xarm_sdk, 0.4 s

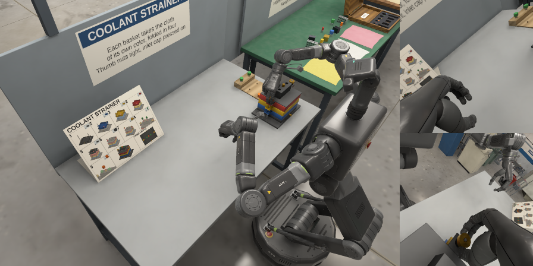R 413 -78 162, 0 0 -100, -23 97 0, 20, tips 14 29 124, 23 65 125, 6 63 124, -10 43 56, -22 41 51. L 398 281 162, -1 -9 -100, -99 17 0, 28, tips 15 -25 124, 24 -68 125, 6 -69 125, -10 -40 66, -22 -39 59. Base. Camera -93 1021 1188, 45 -48 -75, -73 -68 0
right.set_servo_cartesian([413.5, -77.7, 162.2, 179.9, 0.2, -166.7])
right.set_gripper_position(179)
right.move_thumb(14.1, 28.7, 123.8)
right.move_index(23.2, 64.5, 125.1)
right.move_middle(6.2, 63.3, 124.3)
right.move_ring(-10.0, 43.3, 55.6)
right.move_little(-21.8, 41.4, 51.1)
left.set_servo_cartesian([397.8, 280.7, 162.3, -179.9, -5.3, -99.7])
left.set_gripper_position(248)
left.move_thumb(15.0, -25.5, 124.5)
left.move_index(23.8, -68.4, 125.3)
left.move_middle(6.3, -68.5, 125.3)
left.move_ring(-9.9, -40.0, 66.0)
left.move_little(-21.5, -39.1, 59.4)
base.move(0.0, 0.0, 0.0)

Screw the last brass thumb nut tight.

right.set_servo_cartesian([412.4, -77.7, 161.2, 179.9, 0.2, -184.9])
right.set_gripper_position(48)
right.move_thumb(19.5, 55.2, 114.2)
right.move_index(21.4, 51.8, 121.0)
right.move_middle(5.8, 53.1, 120.2)
right.move_ring(-10.1, 43.6, 55.4)
right.move_little(-21.4, 41.4, 51.1)
left.set_servo_cartesian([397.6, 280.8, 162.4, -179.9, -5.3, -99.7])
left.set_gripper_position(252)
left.move_thumb(15.1, -25.6, 124.5)
left.move_index(23.7, -67.7, 125.5)
left.move_middle(6.4, -67.8, 125.5)
left.move_ring(-10.0, -40.0, 66.2)
left.move_little(-20.6, -39.1, 58.8)
base.move(0.0, 0.1, 0.0)
